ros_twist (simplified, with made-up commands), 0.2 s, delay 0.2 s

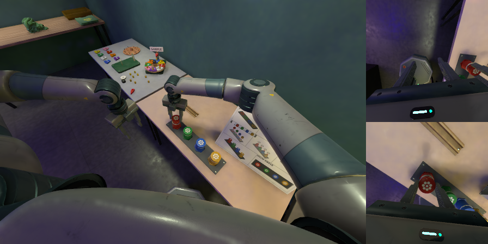R 577 139 893, 0 0 -100, -15 -99 0, 54. L 406 324 973, 1 -1 -100, 93 -38 1, 74. Base. Head 10 55. Camera 127 16 1519, 56 10 -82, 17 -98 0

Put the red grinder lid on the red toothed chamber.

right_twist: {linear: {x: -0.001, y: -0.001, z: -0.039}, angular: {x: 0.00, y: 0.00, z: 0.05}}
right_gripper: {position: 0.044}
left_twist: {linear: {x: 0.000, y: 0.000, z: 0.000}, angular: {x: 0.00, y: 0.00, z: 0.00}}
left_gripper: {position: 0.074}
cmd_vel: {linear: {x: 0.000, y: 0.000}, angular: {z: 0.00}}
head: {pan: 0.00, tilt: 0.00}
